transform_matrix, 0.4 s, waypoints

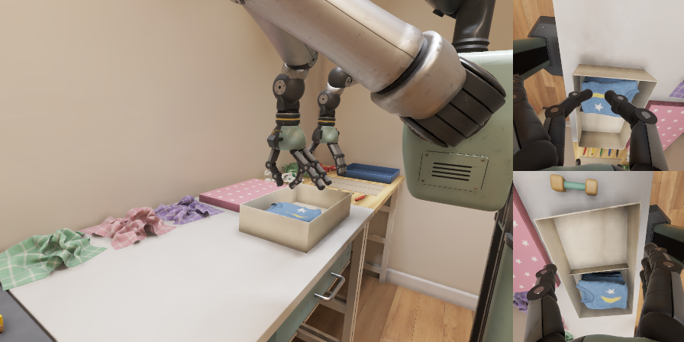R 419 -216 179, 0 1 -100, -100 7 0, 126, tips 0 -75 145, 23 74 147, 0 74 147, -23 74 147. L 392 108 185, -1 -8 -100, 100 0 -1, 17, tips 0 18 145, 23 -102 129, 0 -17 147, -23 -102 129. Base. Camera 64 754 352, 54 -82 -19, -83 -55 5
right matrix: -0.066 -0.998 0.001 0.419 -0.998 0.066 0.014 -0.216 -0.014 0.000 -1.000 0.179; gripper: 0.126; thumb: 0.000 -0.075 0.145; index: 0.023 0.074 0.147; middle: 0.000 0.074 0.147; ring: -0.023 0.074 0.147
left matrix: -0.004 1.000 -0.010 0.392 0.997 0.003 -0.080 0.108 -0.080 -0.010 -0.997 0.185; gripper: 0.017; thumb: 0.000 0.018 0.145; index: 0.023 -0.102 0.129; middle: 0.000 -0.017 0.147; ring: -0.023 -0.102 0.129
base: 0.000 0.000 0.000

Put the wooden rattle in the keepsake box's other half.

right matrix: -0.185 -0.983 0.002 0.450 -0.983 0.185 -0.010 -0.326 0.009 -0.004 -1.000 0.145; thumb: 0.000 -0.076 0.145; index: 0.023 0.075 0.147
left matrix: -0.004 1.000 -0.010 0.392 0.997 0.004 -0.080 0.108 -0.080 -0.010 -0.997 0.185; gripper: 0.018; thumb: 0.000 0.019 0.145; middle: 0.000 -0.016 0.147; ring: -0.023 -0.103 0.129
